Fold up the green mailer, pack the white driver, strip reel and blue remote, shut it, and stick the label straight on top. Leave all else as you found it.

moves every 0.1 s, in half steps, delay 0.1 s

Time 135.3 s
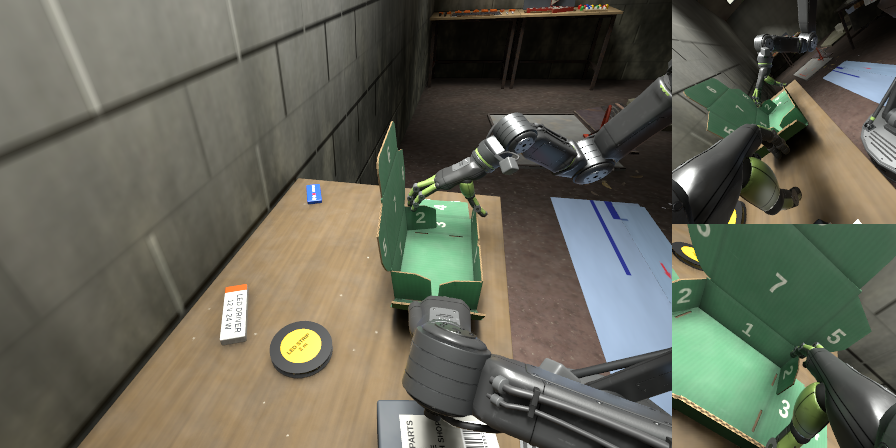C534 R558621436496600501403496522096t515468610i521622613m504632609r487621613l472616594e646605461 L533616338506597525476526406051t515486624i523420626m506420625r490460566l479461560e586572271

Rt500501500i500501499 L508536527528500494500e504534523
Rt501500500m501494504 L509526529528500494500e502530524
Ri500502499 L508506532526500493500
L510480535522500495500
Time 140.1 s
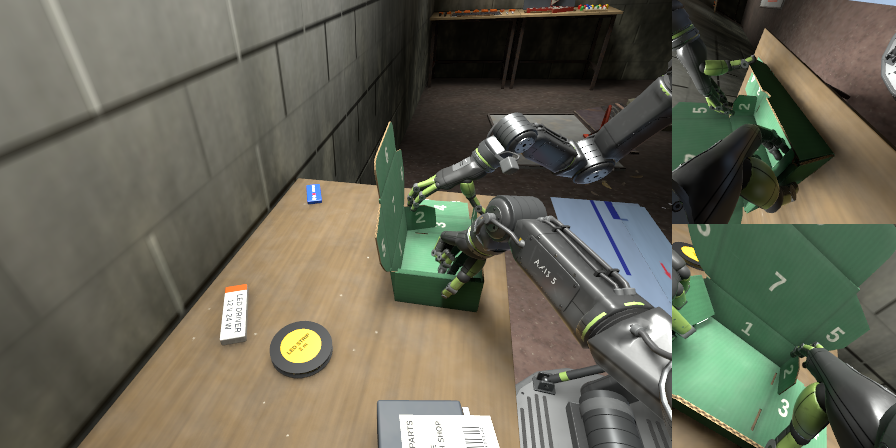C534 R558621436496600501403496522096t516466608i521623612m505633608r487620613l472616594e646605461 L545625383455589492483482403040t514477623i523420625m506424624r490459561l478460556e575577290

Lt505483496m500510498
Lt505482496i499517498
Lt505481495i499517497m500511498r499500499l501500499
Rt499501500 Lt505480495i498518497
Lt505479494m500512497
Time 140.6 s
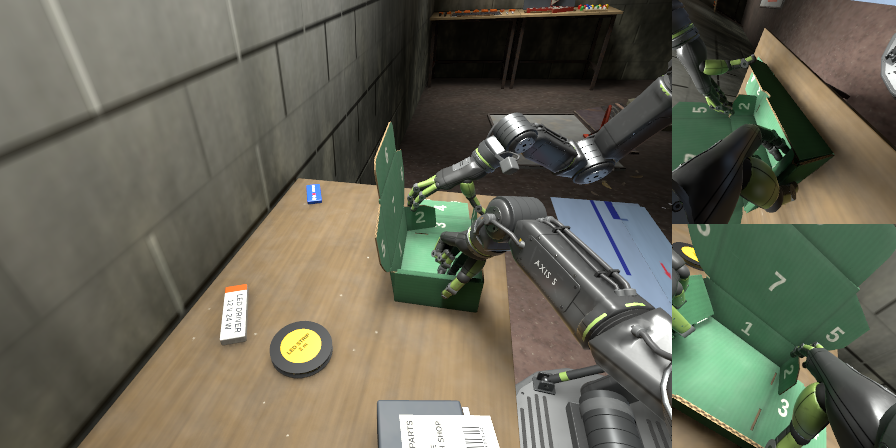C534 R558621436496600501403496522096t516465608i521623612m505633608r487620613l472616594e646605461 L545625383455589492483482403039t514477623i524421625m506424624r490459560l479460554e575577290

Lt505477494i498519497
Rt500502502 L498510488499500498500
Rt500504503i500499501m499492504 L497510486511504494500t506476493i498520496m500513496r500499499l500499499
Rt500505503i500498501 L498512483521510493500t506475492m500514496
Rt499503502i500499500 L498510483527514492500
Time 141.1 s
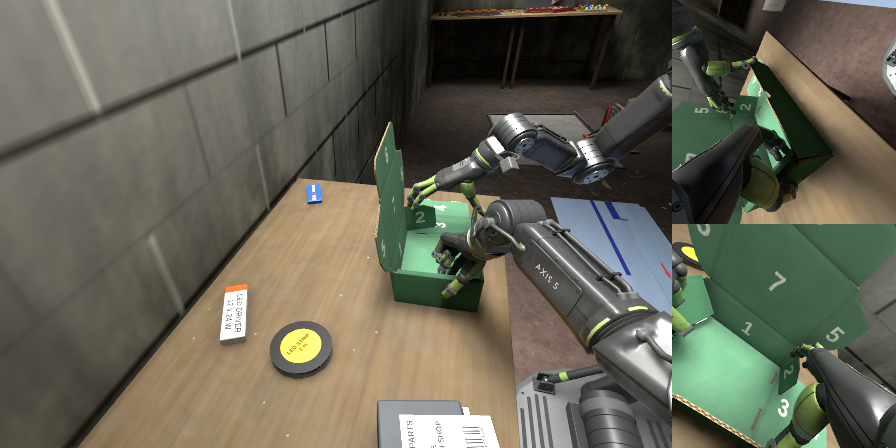C534 R558621436496600501403496522096t516466609i521623613m505633608r487620613l472616594e646605461 L545626383457590496481487403037t515475623i523422626m506425624r490459559l479460554e576576288

Rt499501501 L499512485529514491500t505472491i499523495m500517496r500500499
Ri500501499m500493504 L500514487531516490500
L500514488531516490500t504472490i499523494m499517494l500500499
Rt500499500i500501500 L500516488530514488500t504471490i499523494m499517494
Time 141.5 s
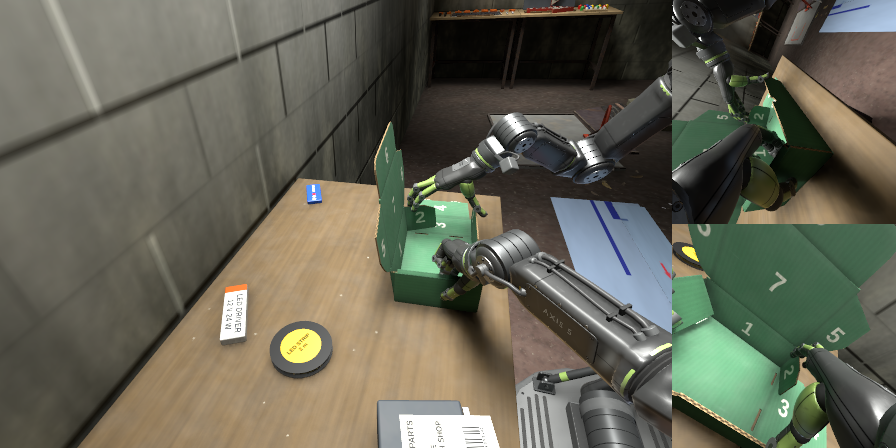C534 R558621436496600501403496522096t515468610i521622613m504632608r487620613l472616594e646605461 L545625381463590522470511405029t516472623i523426625m506429625r490458558l478459553e580574280

Rt500499499 L500518491531514490500t505471489m499517493r500499499
L498518492531516490500i499524493
L500518496529516491500t504469487i498522494m500516494
L502518499519510494500
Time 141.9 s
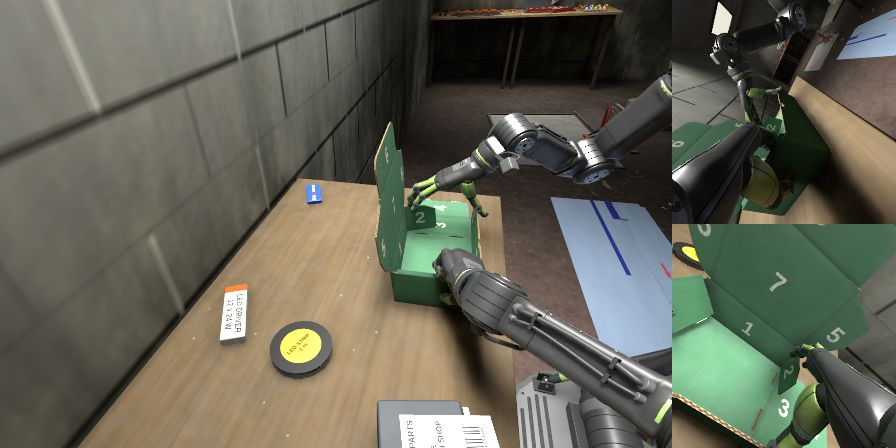C534 R558621436496600501403496522096t515466609i521623613m504633608r487620613l472616594e646605461 L544625380472584546462534414025t515467621i523426626m505430625r490457557l478459552e585578277

L504516503510506497500t504470487i498524493m501517493r500500499
L503514505t505471487m501519492l501499499
Lt505470486i498526492m500520491
L506514506497500499500t504473488i498525493m500519492
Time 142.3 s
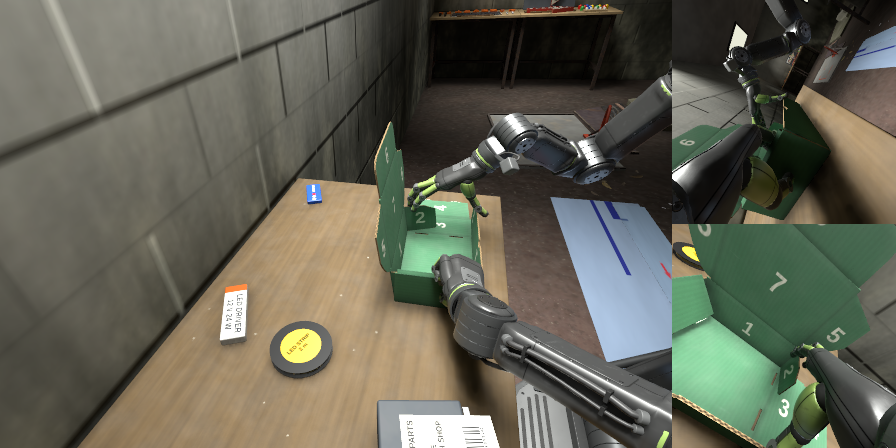C534 R558621436496600501403496522096t515466609i521623613m504633608r487620613l472616594e646605461 L544626380476580554459542419024t515465620i523424626m506428625r490457557l478459552e588582278

L506512511481494503500t503480493i499520495m500515494r500499499l500500499
L507512512467488507500t503488497i500516496m501511496r500499498
L507512512461484508500t502494500i500511498m500506498
L507514512458482507500t501496500i500509499m500503499
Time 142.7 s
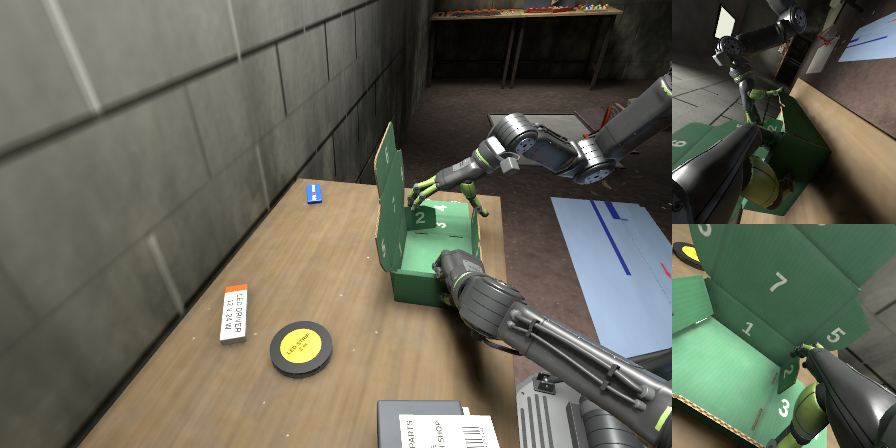C534 R558621436496600501403496522096t515466609i521623613m504633608r487620613l472616594e646605461 L544625380470586542463530412025t515467621i523426625m506430625r490457556l478458551e584576277

L505516509456482508500t501497500i500505500m501500500
L502514508453480510500t501497500i500503500m501499501
L500512509448476513500t502497500m501499501r500500501
L499510503460482510500t502497499i500503499l500500501
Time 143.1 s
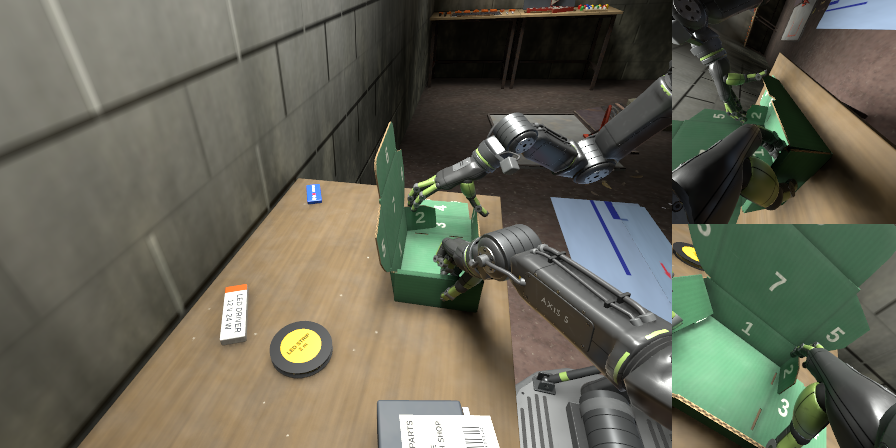C534 R558621436496600501403496522096t515466609i521623613m505633608r487620613l472616594e646605461 L545626382460591510474499403032t514474624i523426625m506429624r490457555l478458550e576571283

L498508496481490503500t502496499i500503500r500501502
Lm500501500l501501502
L495508491496498500500t500496499i500504500r500501502
Lt500495499i500505500r500501502l501501502
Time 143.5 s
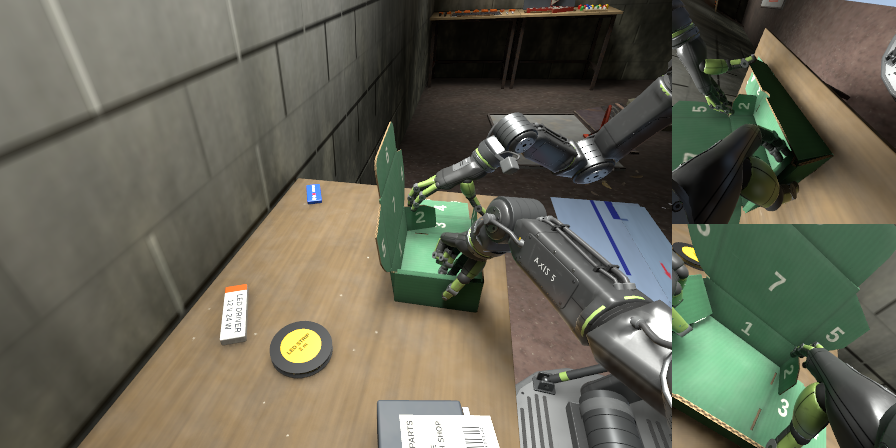C534 R558621436496600501403496522096t515466608i521623613m505632608r487620613l472616594e646605461 L545626383456589492483483403036t515477624i523425625m507427625r490457557l478458552e573573290

Lt500494499i500506499m500503499r500501503l500501503
Lr500501503
Lt501494499r500501503l500501503
hold
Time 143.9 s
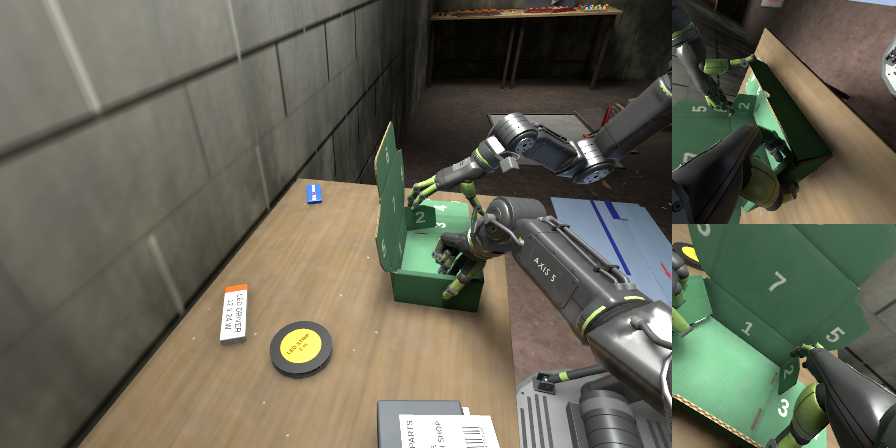C534 R558621436496600501403496522096t515466608i521623613m505632608r487620613l472616594e646605461 L545626382456589492483483403036t515477624i524424625m507427625r490459560l478460555e573573290

L497508490505504497500r500500502
L497508486519510494500
L499508485527514492500
L499506485529516491500t500495499
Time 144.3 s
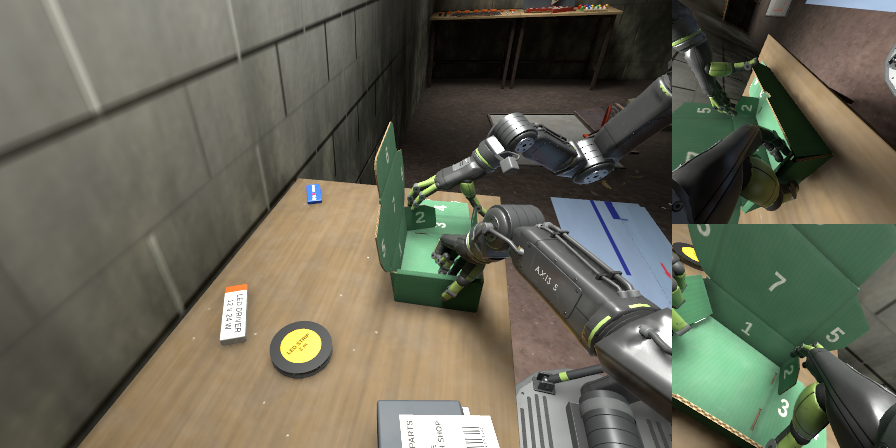C534 R558621436496600501403496522096t515466608i521623613m505632609r487620613l472616594e646605461 L545626382458591500479490403035t515476624i524425625m507427625r490459562l478461556e574572286

L500506487531516490500
L498506488532514492500i500507499
L497510486532514492500t500494499
L495512487532514492500t500492498i499506499m500502500
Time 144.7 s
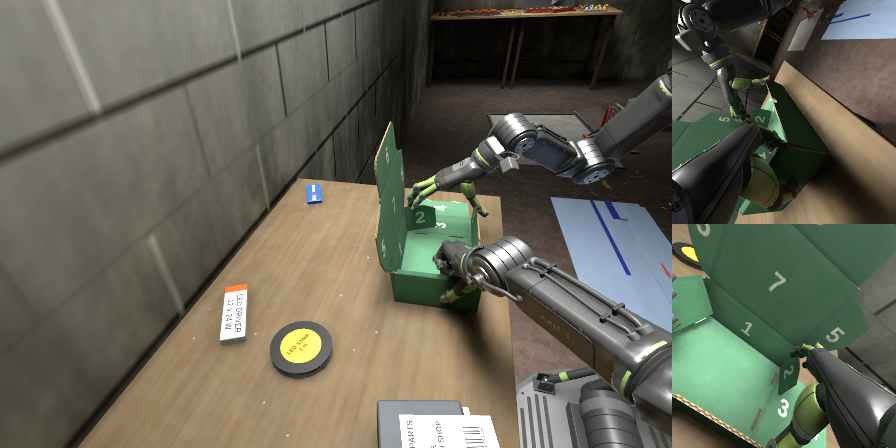C534 R558621436496600501403496522096t515466608i521623613m505632609r487620613l472616594e646605461 L545626382464590523469512406033t515475624i524426625m507429624r490458563l478461556e578571279

L494516485533514489500t500489498r500502500
L496518489533514489500t500490498i499506499m500503500e531548503
R503508501 L496516493526510493500t501490498i500507499r500501500
Lt501489498i500508499m499504499l501500499
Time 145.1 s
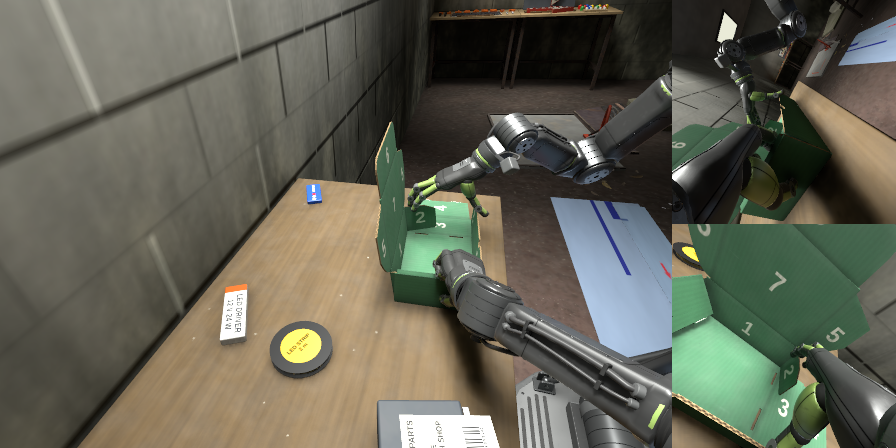C534 R558621436496600501403496522096t515466608i521623613m504632608r487620613l472616594e646605461 L545626380474583550459538417028t515472623i523428625m507430624r490458562l478461556e584577277

Lt501489498i500509499r500501499
Lt501488497m500505498
Lt501487496i499509498l500499499
Lt501486496i499510498m500505498r500501499
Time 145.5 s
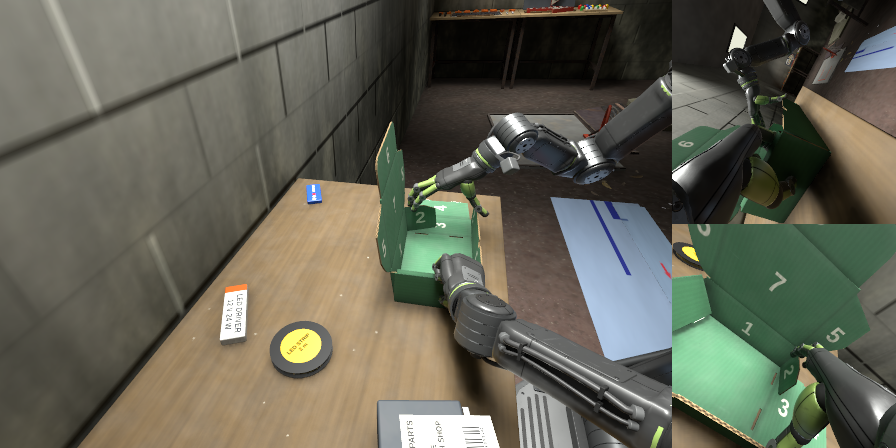C534 R558621436496600501403496522096t515466608i521623613m504632609r487620613l472616594e646605461 L544626380476580554458542420026t515471623i524429625m506432624r490458562l479461556e586579277

Lt501486496
L501512506488494500500t501485495i499510497m499506498r500501498l500500499
L502512508471486505500t501484495i498511497r500500498l500500498
L503512510463484507500t501488497i499508498m500503499r500499498
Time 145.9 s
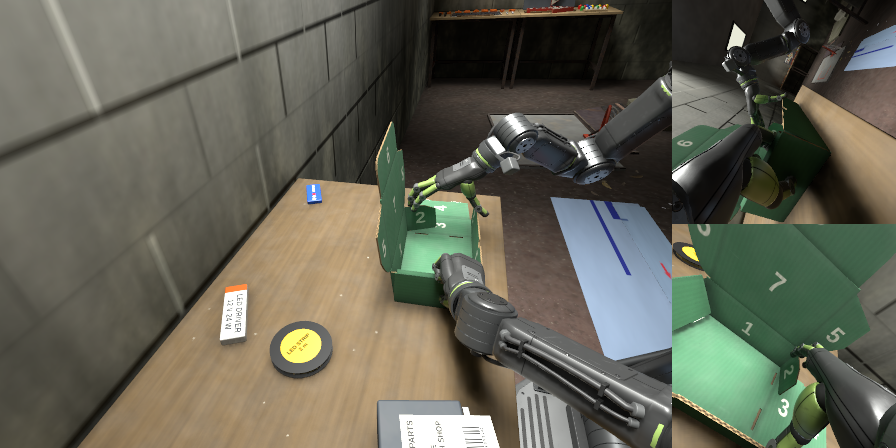C534 R558621436496600501403496522096t515466608i521623613m504632609r487620613l472616594e646605461 L544626380475582551460539417024t515470623i524430625m506432624r490458561l479460555e585577277

L503510510463484507500t501492498i499506499m500501500r500499498l500499498
L503508510464482508500t500495499i500504500m501499501r500499498
L505506509462482509500t500497499i500503500m500498501l500499498
L503504510457480510500t500498500i500502500m500498501
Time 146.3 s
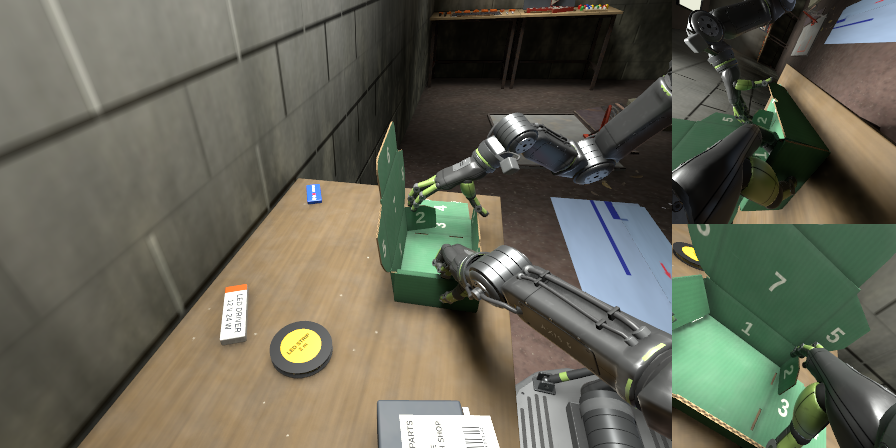C534 R558621436496600501403496522096t515466608i521623613m504632609r487620613l472616594e646605461 L545626381464590524469513406025t515471623i523430625m506433624r490457557l478459552e576566279

L501502511451478511500t501498500m500498501
L498500505465482510500i500502500r500501501l501500501
Lt501497499
Lt501496499r500501502l501501502
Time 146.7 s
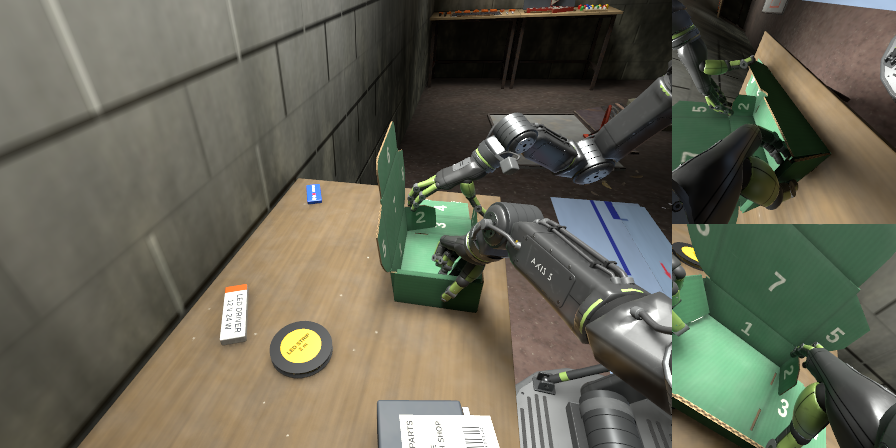C534 R558621436496600501403496522096t515466608i521623613m505632609r487620613l472616594e646605461 L545627382456590492482483403030t515474624i523429625m506430625r490457556l478459551e570567289

Li500502500
L501502497t501495499i500503499m500501499r500501502l500501502
Lt502482495i499510498m500508497
Lt504467487i498518495m499515494
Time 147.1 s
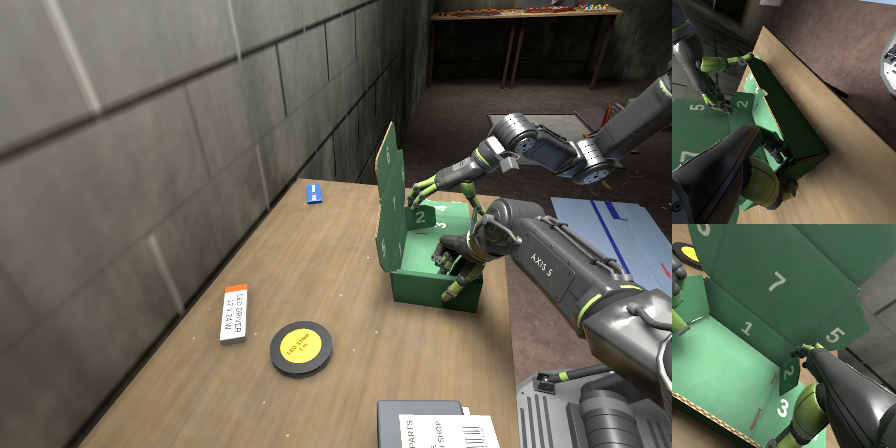C534 R558621436496600501403496522096t515466608i521623613m504632609r487620613l472616594e646605461 L545627382456589491483482403031t515474624i524428625m506429625r490458558l479460553e570567289

Lt504466485i498518495m499515494r499500499l500499499
Lt504465485i498519495m499516494
L501500497510504497500t505466485m500516494r500499498
L501500497522512495500t505465484i498520494m500517494l500500499
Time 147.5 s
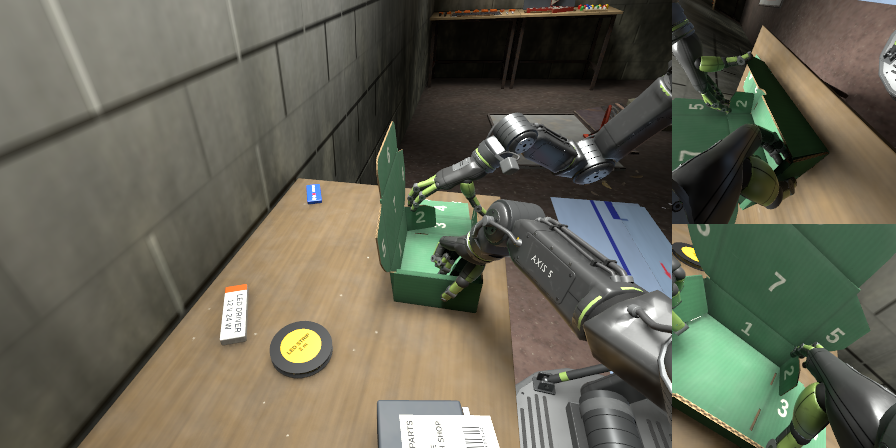C534 R558621436496600501403496522096t515466608i521623613m504631609r487620613l472616594e646605461 L545627381456589491483482403025t515470623i523430625m506431624r490458559l478459553e570567289

L502500495529516491500t505464483
L502502495531516490500
L502504495534516491500t505464482i498519493m499515493r500500499l501499499
L503506496534516491500
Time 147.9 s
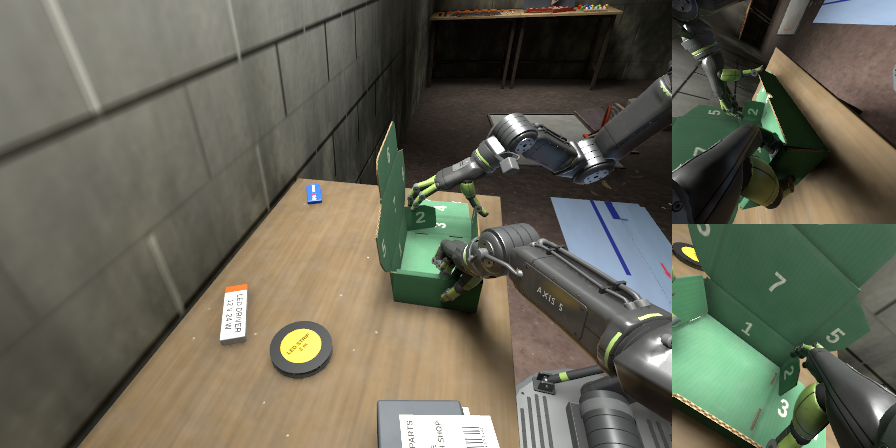C534 R558621436496600501403496522096t515466608i521623613m504631609r487620613l472616594e646605461 L545626380461591513473502404020t515468622i523432625m506434624r490458558l478459552e574566281

L501508497532514492500t506465482i498521492m499516492
L500508500532514492500
L500512500534516491500t506464482r500500499
L500514500534516491500
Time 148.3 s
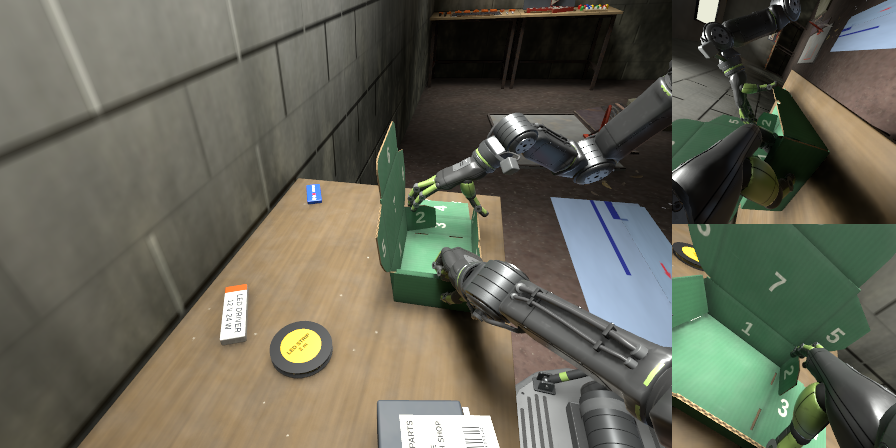C534 R558621436496600501403496522096t515466608i521623613m504632609r487620613l472616594e646605461 L544626380469587538464527411017t515466622i523433625m505435624r490457557l479458552e579568276

L502514504523512492500
L504512507511506496500
hold
hold
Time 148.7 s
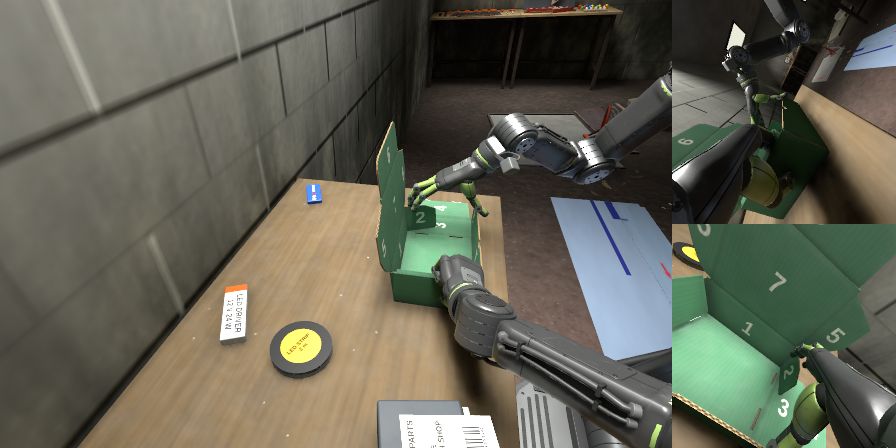C534 R558621436496600501403496522096t515466608i521623613m504632609r487620613l472616594e646605461 L544626379475581553459541419016t516465621i523432625m505434624r490456557l479458552e584576276

L505510513487494500500
L506510515471488505500t503472487i498518494m500513493l500500499
L507510517464486506500t502480492i499514496m501510496r499500498
L506510515464484506500t501487496i499509498m501505498r499499499l499499499
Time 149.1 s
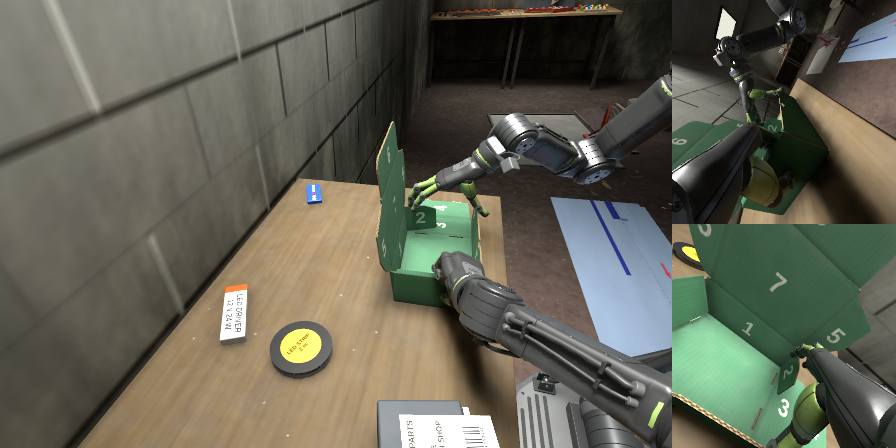C534 R558621436496600501403496522096t515466608i521623613m504632609r487620613l472616594e646605461 L544626380471585543462531413016t516465621i523432625m505435624r490457556l479458551e580571276

L505508513467484507500t501494499i500504500m501500501
L506508511467486507500t501495499i500501500m500497501
L504508511459482509500t501496499i501500500m500496501l501501500
L502506512452478512500t502497499m500497501r500500501
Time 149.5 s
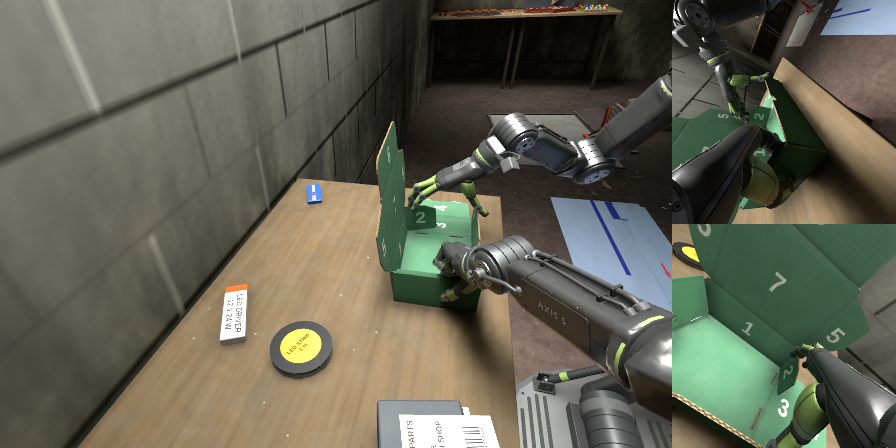C534 R558621436496600501403496522096t515466608i521623613m504632609r487620613l472616594e646605461 L545626381462591517472506404021t515469623i523432625m506434624r490456555l477457550e572561281

L501502511465482510500t502497500i500501500r500501501l501501501
L500500504484492504500t502497499r500501502
Lt502496499l501501502
Lt501496499r500501502
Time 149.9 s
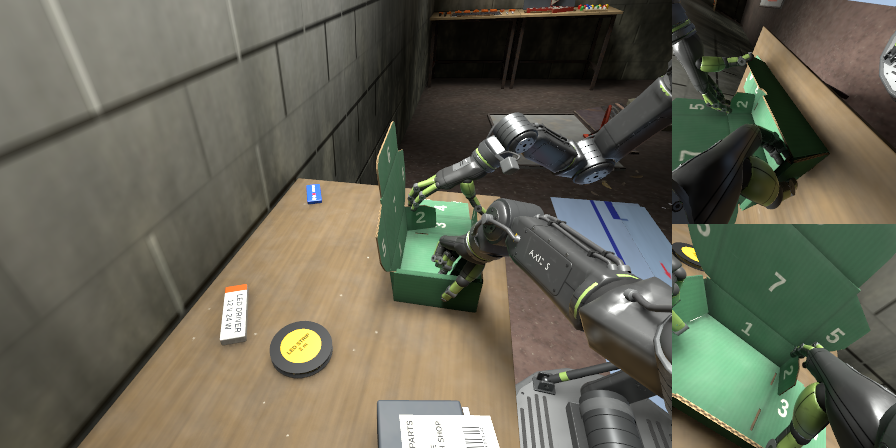C534 R558621436495600501403495522096t515466608i521623613m505631609r487620613l472616594e646605461 L545627382456589491483482403027t515472624i524430625m506431625r490457556l478458551e568563290

L500500500r500501502l501501502
Li500501500
Lt501495499i500502500r500500502l500500502
Lt503482495i499507499m500506498r500500502
Lt504468487i498515496m499513495r500500501
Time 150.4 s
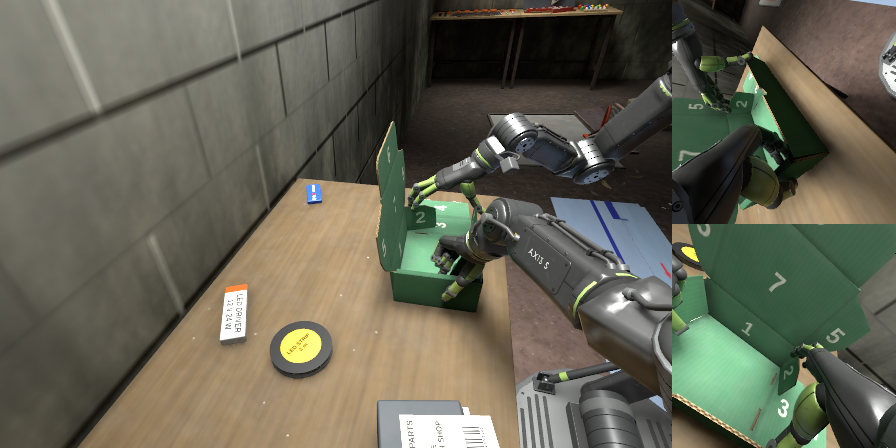C534 R558621436496600501403495522096t515466608i521623613m504631609r487620613l472616594e646605461 L545627381456589491483481403027t515472624i524430625m506431625r490458559l479460553e568563290

Lt506457477i497522493m499519491r500500499l501500499
Lr500499497l501499498
L501498502511504499500t507460478i498521493m500520492
L502498499522510495500i498521493r500499498l500499498
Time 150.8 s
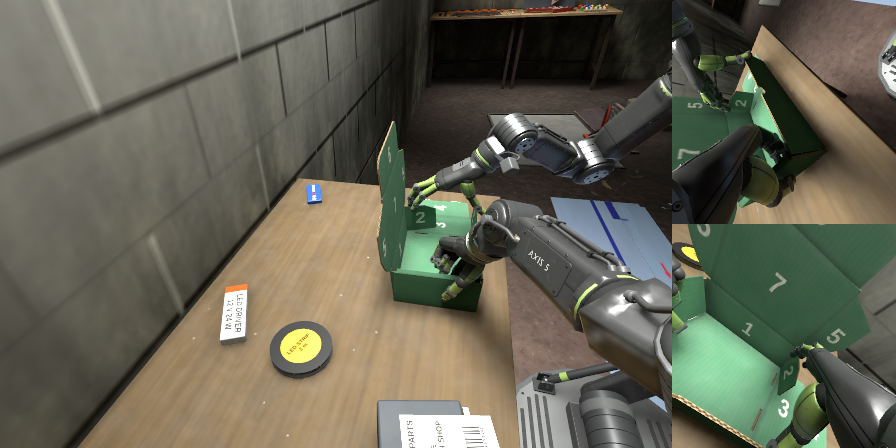C534 R558621436496600501403495522096t515466608i521623613m504631609r487620613l472616594e646605461 L545627381456589490483481403018t515466622i523433625m506433624r490458559l479459553e568563290

L503498496530514493500r500500498
L503500496532516492500m499519491
L503502496532516492500
L504504498530514493500
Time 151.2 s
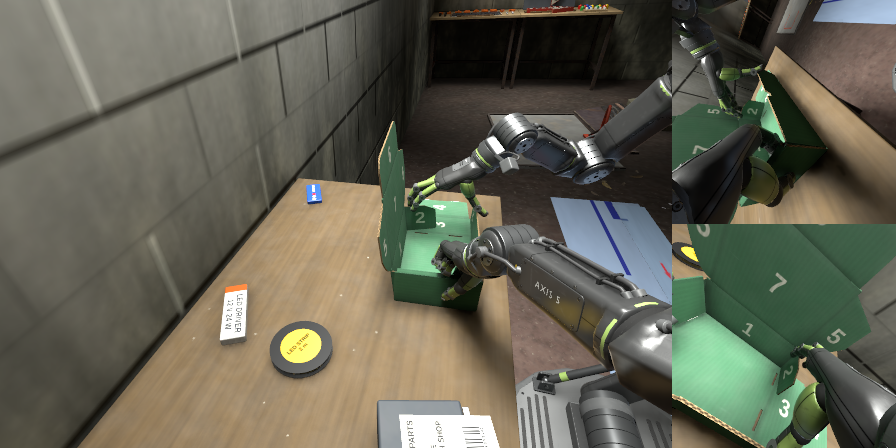C534 R557621436496600501403495522096t515466608i521623613m504631609r487620613l472616594e646605461 L544627380461591512473502404015t516464622i524434625m507435625r490457556l478458551e572561282

L501506497530514493500e525526479
L501508497531514490500
L501510497533514489500
L501512497534516491500
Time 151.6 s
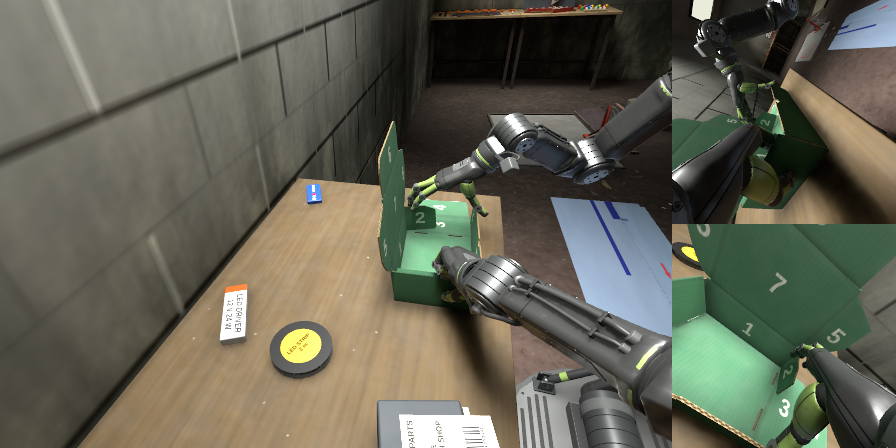C534 R558621436496600501403496522096t515466608i521623613m504632609r487620613l472616594e646605461 L544626380469588536464524410013t517464622i523435625m508437624r490456557l478458551e577565277

L502512499529512491500
L504512503517506493500
Lt503466481i497521492
hold
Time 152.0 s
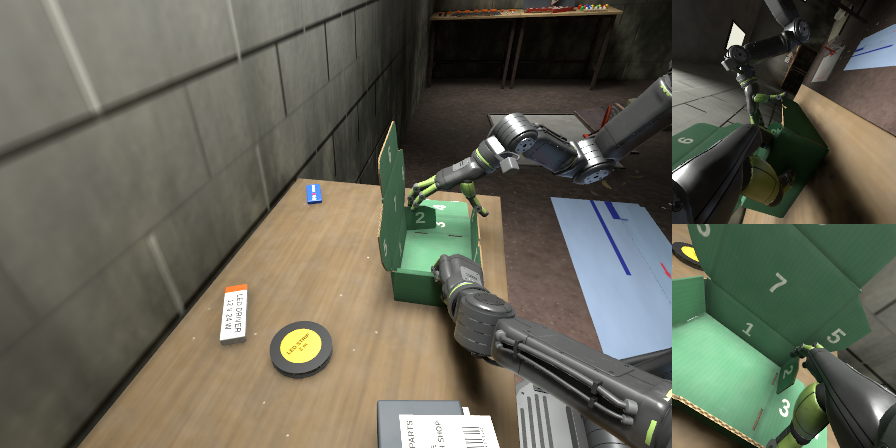C534 R558621436496600501403496522096t515466608i521623613m504632609r487620613l472616594e646605461 L544626380475581553459541419012t518462621i523434625m508436625r490456558l478458551e583575276

hold
L505510509487494500500t503469484i498519493m497516492r500500498l500500499
L507508512471488505500t502475489i499515495m498512494
L508508514467484507500t500483494i500511497m498508496r499500498l500499499
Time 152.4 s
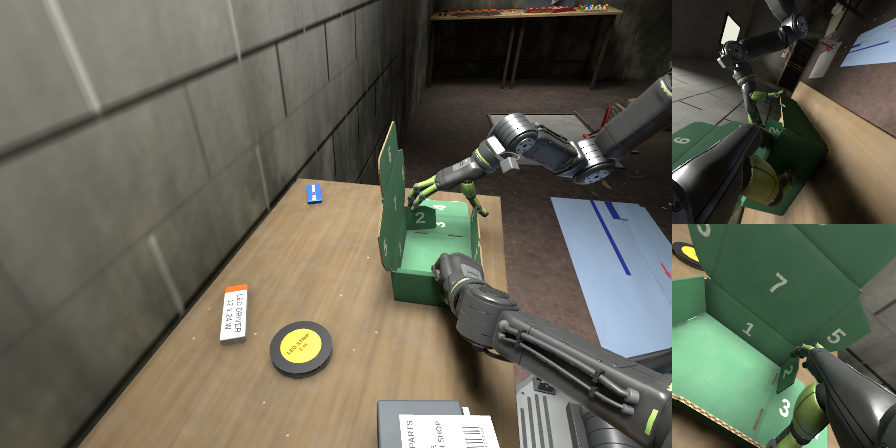C534 R558621436496600501403496522096t515466608i521623613m504632609r487620613l472616594e646605461 L544626380472584546461534414012t517462621i523434625m506436625r490456556l478458551e582573276

L507508512469484506500t499490497i500507498m500504498e451430522
L504508511472488506500t499493498i500503499m500501499e456440528
L503508510473488505500t500495498i500501499m500499500e468464529
L503506510472486506500t499497499i501500500m500498501
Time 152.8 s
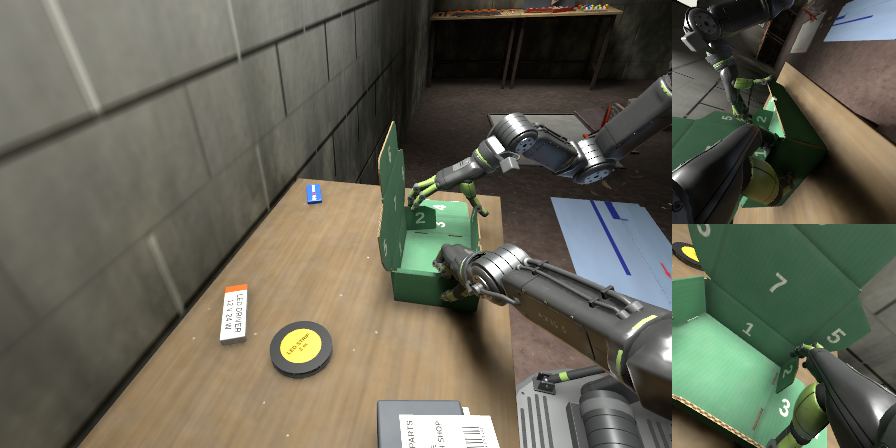C534 R558621436496600501403496522096t515466608i521623613m504632609r487620613l472616594e646605461 L545626380464590523469512406016t516466622i523434625m506436624r489456555l478458550e572558280

L504504511462482509500t500498500m500498501r500501501l500501501
L502502512454480512500t500499500i500501500l501501501
L499500510468484508500i499501500r500501502l501501502
L498498505t501498500m500499500
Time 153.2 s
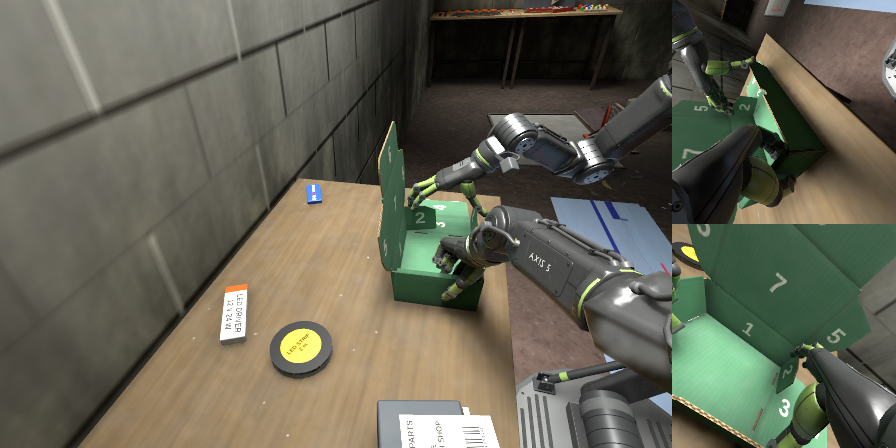C534 R558621436496600501403496522096t515466608i521623613m504632609r487620613l472616594e646605461 L545627381457590496480487403021t515468623i524432625m506433625r490457556l478458551e567558289

L500498500496498502500r500501502l501501502
Li500501500
Lt500498499r500501502
L501498502t501494498i500503499m500502499l500500502
Lt502481493i499510498m500509497
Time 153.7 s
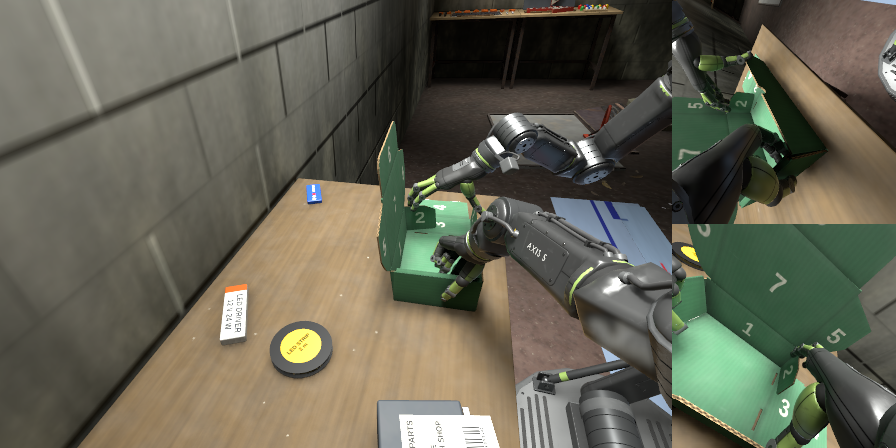C534 R558621436496600501403496522096t515466608i521623613m504632609r487620613l472616594e646605461 L545627381456589490483481403023t515469624i524431626m506432625r490458559l479460553e566558291

Lt504466485i498518495m499516494
Lt506459477i497522492m499519491r500499498l501499499
L502498504503502501500i497519493m499516492l501499498
L504498503512506498500t505463478i497518493m500517492r500499498
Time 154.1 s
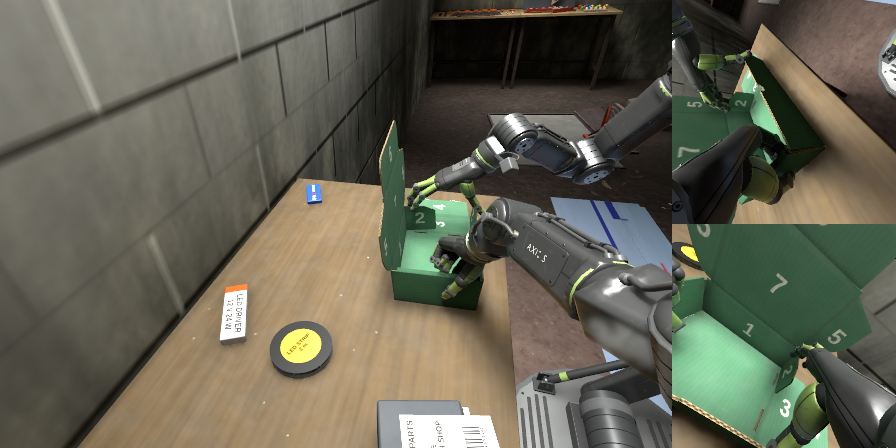C534 R557621436496600501403495522096t515466608i521623613m503632609r487620613l472616594e646605461 L544627381456589490483481403008t516461622i523438624m505439623r490458558l478459554e566558291

L502496499526512493500i498517494r500500498l500500498
L503498496532516492500
L502500495534516491500r500500499
L502502495532514492500t504464478m498514493
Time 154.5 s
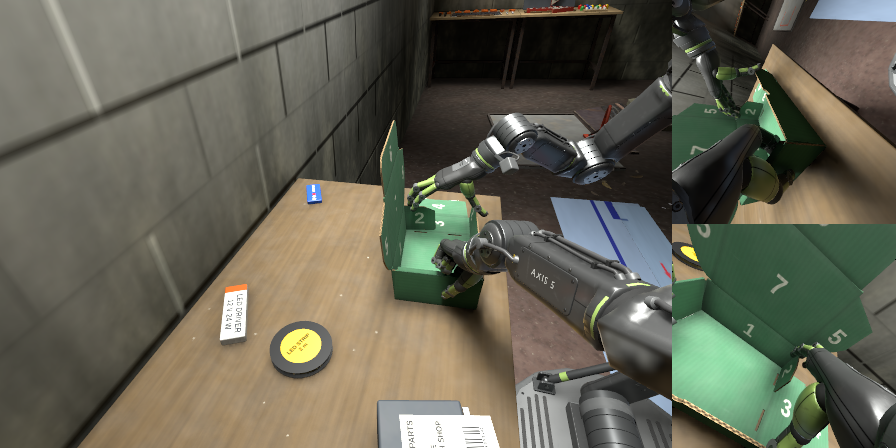C534 R557621436496600501403495522096t515466609i521623613m503632609r487620613l472616594e646605461 L545627381460591510473499404006t517461622i523440624m507441623r490456556l478459552e569557285

L502504495529510491500e517506477
L500506496527510492500
L500508496529512491500
L500510496531512490500
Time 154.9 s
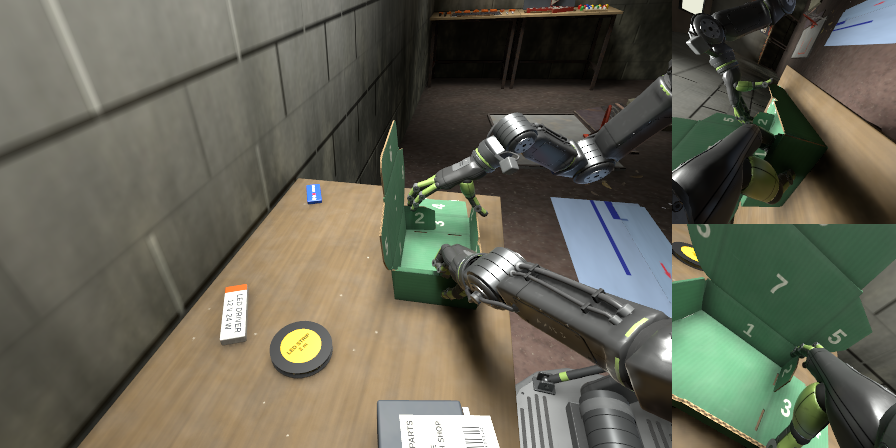C534 R558621436496600501403496522096t515466609i521623613m504632609r487620613l472616594e646605461 L544626381467589531465519408005t517461622i523441624m507441623r490455557l478459551e572558279

L500512496535514490500
L500512496534512491500
L502510499521508493500
hold
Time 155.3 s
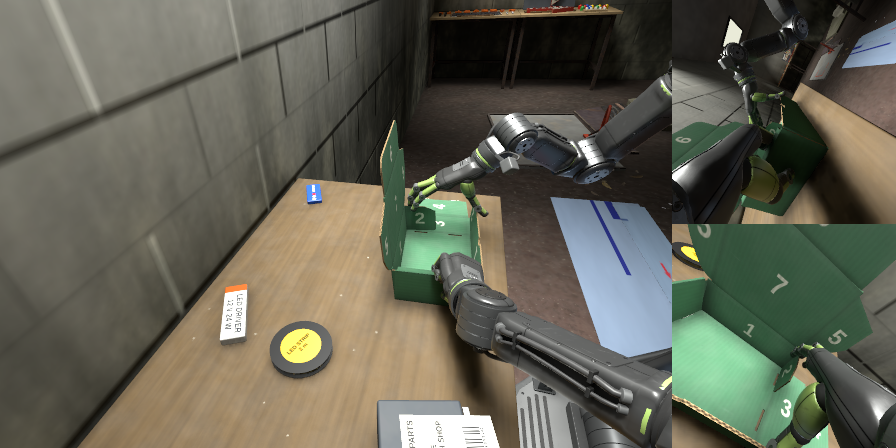C534 R558621436496600501403495522096t515466609i521623613m503631609r487620613l472616594e646605461 L544626380475582552460540418006t517460621i523439624m507440624r490455558l478459551e581572276

hold
L504510503504502498500
L505508504491496500500t502470484i498512496m499511494l500499499
L505508509477492504500t500477489i499508498m499507496r500500498
